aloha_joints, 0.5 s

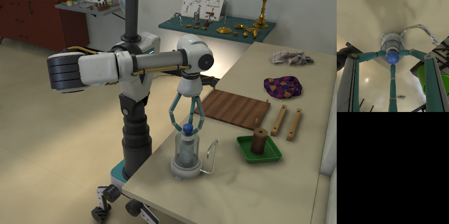R joints -39 124 60 115 -66 89 -52, 425 -207 196, 0 0 -100, 25 -97 0, 43, tips 0 -28 199, 25 14 199, -24 14 199. Torso joints 263. Camera 824 -939 806, -46 70 -55, 83 55 0
[-0.678, 2.160, 1.053, 2.011, -1.143, 1.547, -0.912, 0.25, 0.000, -0.028, 0.199, 0.025, 0.014, 0.199, -0.024, 0.014, 0.199, 0.263]

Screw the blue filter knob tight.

[-0.771, 2.138, 1.172, 2.009, -1.175, 1.601, -2.100, 0.25, 0.000, -0.028, 0.199, 0.025, 0.014, 0.199, -0.024, 0.014, 0.199, 0.263]
